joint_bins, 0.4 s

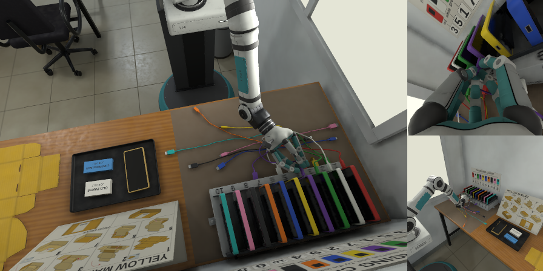R joints -14 57 95 -15 -58 -159, 813 241 923, 89 44 -8, -18 18 -97, 0, tips 0 -5 148, 24 -8 147, 8 9 149, -3 6 151, -10 -3 152. Torso joints 654. Base. Camera 929 -98 1599, -38 6 -92, 20 98 -2

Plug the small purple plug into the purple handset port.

128 129 125 128 130 128 0 128 128 128 124 130 128 128 128 128 128 128 128 128 128 128 128 128 128 128
